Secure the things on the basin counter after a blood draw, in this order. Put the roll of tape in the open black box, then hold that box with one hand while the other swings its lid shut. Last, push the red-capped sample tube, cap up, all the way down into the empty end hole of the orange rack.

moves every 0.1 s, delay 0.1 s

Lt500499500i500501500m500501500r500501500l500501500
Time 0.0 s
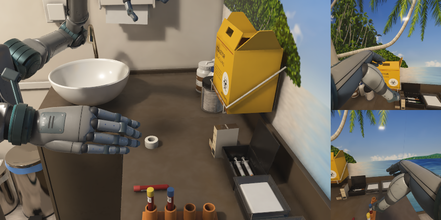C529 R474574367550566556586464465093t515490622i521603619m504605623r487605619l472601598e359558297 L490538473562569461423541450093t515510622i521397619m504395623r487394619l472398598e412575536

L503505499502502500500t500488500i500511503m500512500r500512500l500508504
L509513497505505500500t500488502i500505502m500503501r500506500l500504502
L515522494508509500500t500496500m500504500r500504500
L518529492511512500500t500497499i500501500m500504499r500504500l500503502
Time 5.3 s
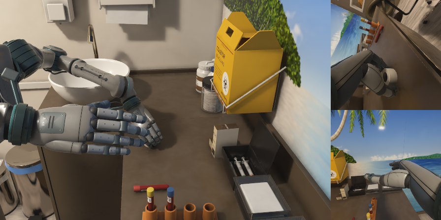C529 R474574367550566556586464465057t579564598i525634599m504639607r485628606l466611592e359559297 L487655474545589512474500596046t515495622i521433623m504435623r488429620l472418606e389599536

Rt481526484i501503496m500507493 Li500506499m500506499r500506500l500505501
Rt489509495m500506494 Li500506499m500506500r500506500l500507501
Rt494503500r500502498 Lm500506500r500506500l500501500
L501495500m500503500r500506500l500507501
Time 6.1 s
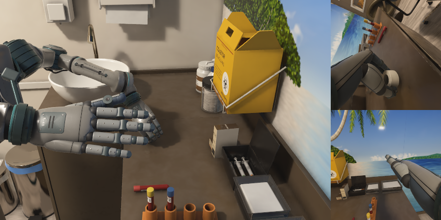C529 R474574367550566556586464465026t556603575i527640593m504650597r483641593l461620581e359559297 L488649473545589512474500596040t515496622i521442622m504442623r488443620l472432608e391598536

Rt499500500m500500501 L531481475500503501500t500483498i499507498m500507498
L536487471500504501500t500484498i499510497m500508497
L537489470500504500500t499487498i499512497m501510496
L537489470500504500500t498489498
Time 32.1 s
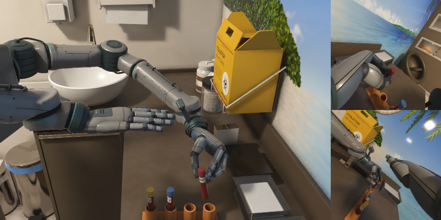C529 R483599392546588509586453518026t555603575i527640592m504650597r483641593l461620581e393532319 L526623393467541415407504537011t515466622i521441622m504440622r487446619l473442607e456586496

L510504496494496507500
L506502497496497504500
hold
L500501500
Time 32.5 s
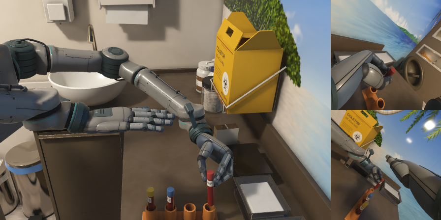C529 R483599392546588509586453518026t555603575i527640592m504650597r483641593l461620581e393532319 L529624391469533411406500533011t515466622i521441622m504440622r487447619l473442607e456588494

hold
hold
L501502500503500503500
L503506501506500506500
L503510501505500505500
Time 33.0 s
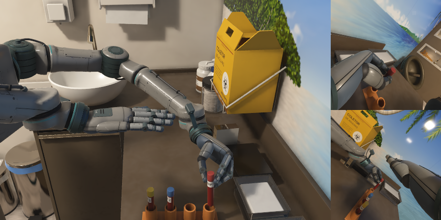C529 R483599392546588509586453518026t555603575i527640592m504650597r483641593l461620581e393532319 L529625391468535412406496533011t515466622i521441622m504440622r487447619l473442607e457588494

L502515501503500503500
L500517501
L500517501
L500514500
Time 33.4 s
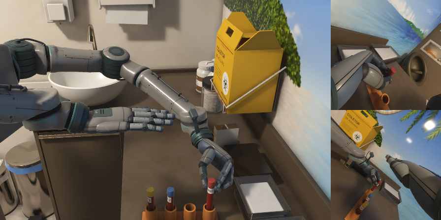C529 R483599392546588509586453518026t555603575i527640592m504650597r483641593l461620581e393532319 L530631392466537413406491533011t515466622i521441622m504440622r487447619l473442607e458587491

L500512500
L500510500
L500510500
L500510500
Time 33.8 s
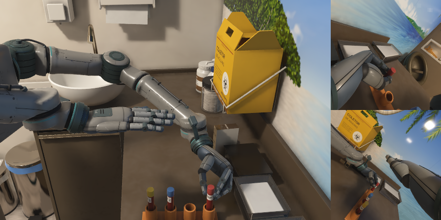C529 R483599392546588509586453518026t555603575i527640592m504650597r483641593l461620581e393532319 L530636392466537413406491533011t515466622i521441622m504440622r487447619l473442607e457591490

L499510499
L500507500t502482493i499511497r500499500
hold
Lm500504499
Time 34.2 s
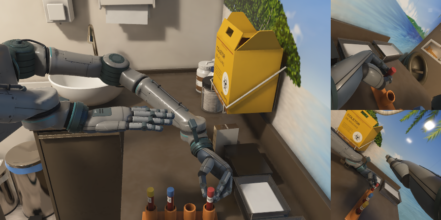C529 R483599392546588509586453518026t555603575i527640592m504650597r483641593l461620581e393532319 L530638392467536413406492533010t516466622i521441622m504440622r487446619l473442607e457593488

Lr500501500
Lt500486495i500508498m500503499
L499504500t500495498i500503499m500501499r500501500
L499503500t500501500i500499500m500499500r500498500l500499500
L500502501t500503500i499497501m500497500r500495500l500496500
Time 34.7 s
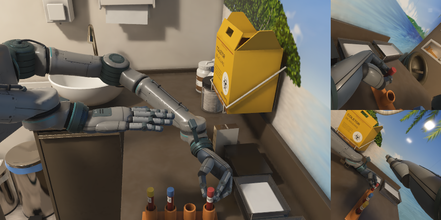C529 R483599392546588509586453518026t555603575i527640592m504650597r483641593l461620581e393532319 L530638392467536413406492533011t517466622i522440622m504440622r487447619l473442607e457593489

L501499502t499505500i499495501m500495500r500493500l500495500
L504491509t499517499i500482500m500485500r500481501l500482500e498498506
L507483518502500500500t499517500i500483500m500484501r500482501l499483500
L510476525506500498500t499512500i500487500m500487501l500487499
